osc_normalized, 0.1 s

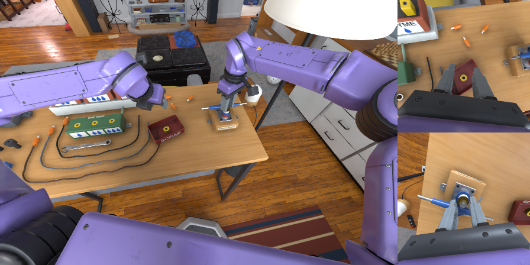R 577 -4 102, 0 0 -100, -79 62 0, 28. L 499 242 144, 50 0 -86, -1 -100 0, 40. Base. Head 10 54. Camera 142 43 515, 57 8 -82, 17 -99 2

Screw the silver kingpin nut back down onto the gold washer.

[-0.003, -0.005, -0.002, 0.001, 0.003, 0.008, 0.40, 0.000, 0.000, 0.000, 0.000, 0.000, 0.000, 0.16, 0.000, 0.000, 0.000, 0.000, 0.000]
